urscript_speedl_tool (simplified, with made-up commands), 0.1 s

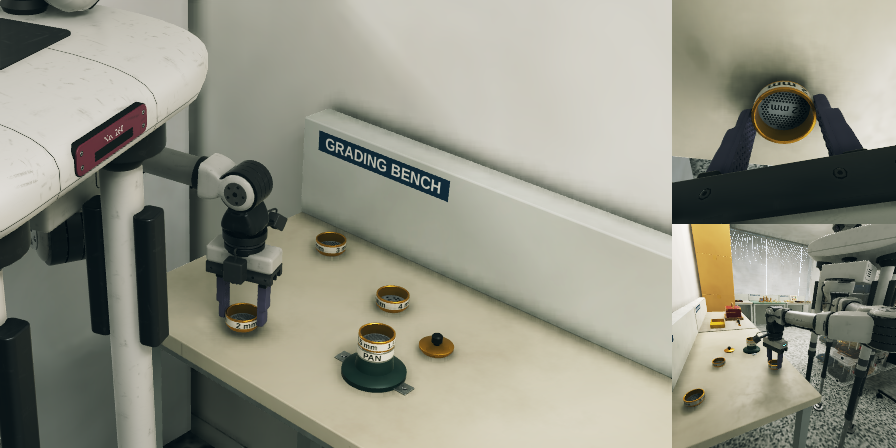R -98 948 1518, 0 100 -1, 94 0 -35, 55. Base. Camera 978, 2 46 89, 100 -5 0

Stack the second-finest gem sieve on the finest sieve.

speedl(in_tool([-0.021, 0.147, -0.113, 0.00, 0.00, 0.00]), a=5)
rq_move(149)
set_base([0.000, 0.000, 0.00])
